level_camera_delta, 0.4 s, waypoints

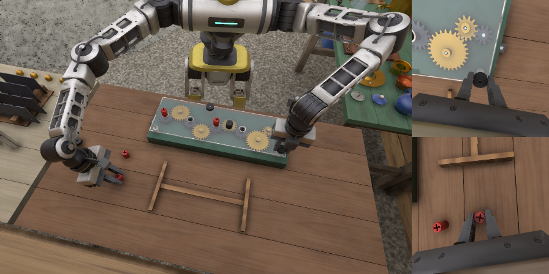R -267 687 254, 42 91 -1, -4 1 -100, 20. L 266 632 338, 0 100 0, 96 0 -28, 28. Base. Camera 1559, 2 86 51, 100 -2 0

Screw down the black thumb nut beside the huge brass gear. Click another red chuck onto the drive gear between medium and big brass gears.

R554456551500496500480 L500500500500599500490 B500500500
